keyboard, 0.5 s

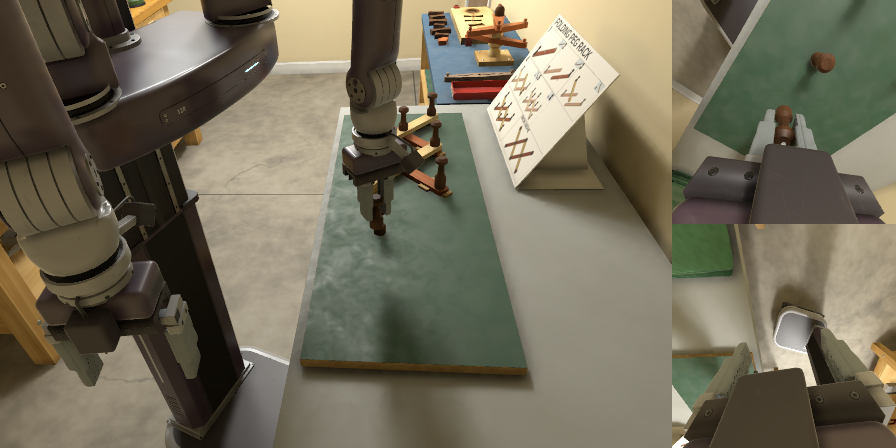R -230 406 300, 0 100 0, -100 0 -4, 94. L 36 489 666, 0 100 -1, 91 0 42, 25. Base. Camera 633, -4 61 79, 100 7 0

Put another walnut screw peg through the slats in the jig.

R> w1 L> d36 f1 w132 q26 x25
